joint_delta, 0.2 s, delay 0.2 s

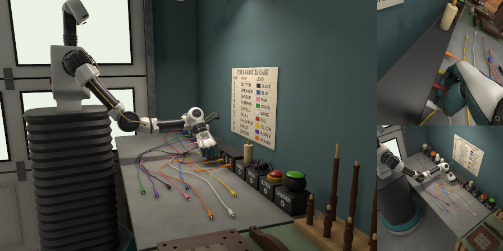R joints 33 14 61 -24 -81 100, 548 -458 14, 24 0 -97, -17 -99 -4, 0, tips 18 35 107, 19 56 108, 7 44 68, -10 40 60, -21 39 55. Torso joints 327. Base. Camera -74 -1548 419, 41 89 -19, 91 -42 -2

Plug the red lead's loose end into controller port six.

R544487425474499555501t503524483i505477481m500501496r500501497l500501497 B500500500
